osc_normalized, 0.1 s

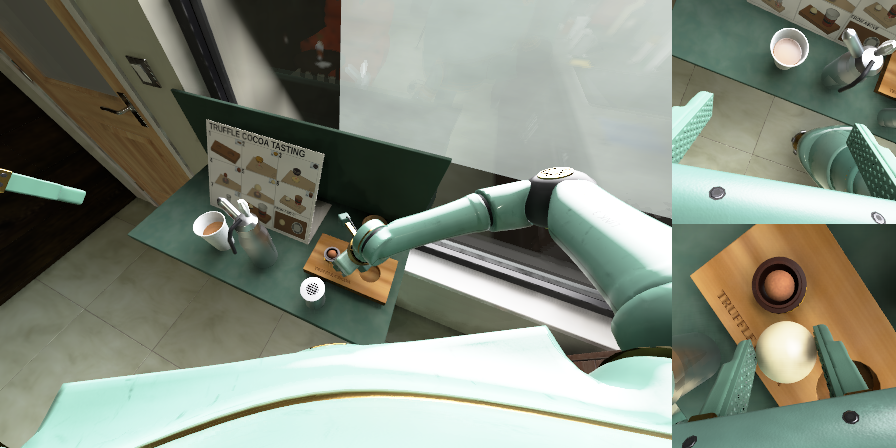R 370 -60 82, 28 24 -93, 62 -78 -1, 48. L 367 395 426, 42 -16 -90, -35 -94 0, 110. Base. Head -6 55. Camera 97 -7 661, 57 -6 -82, -10 -99 0

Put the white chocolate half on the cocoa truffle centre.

[0.000, 0.000, 0.000, 0.000, 0.000, 0.000, 0.21, 0.000, 0.000, 0.000, 0.000, 0.000, 0.000, -1.00, 0.000, 0.000, 0.000, 0.000, 0.000]
